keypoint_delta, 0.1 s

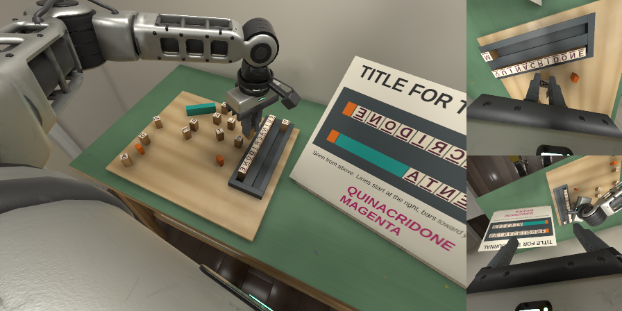R 166 32 250, 0 100 0, -85 0 52, 110. L 42 396 376, 0 100 0, -80 0 -60, 17. Base. Head 32 53. Camera 495, 0 80 60, 100 0 0

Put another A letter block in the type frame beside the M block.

R500500500 L537500518501500517500500485 B500500500 E500500
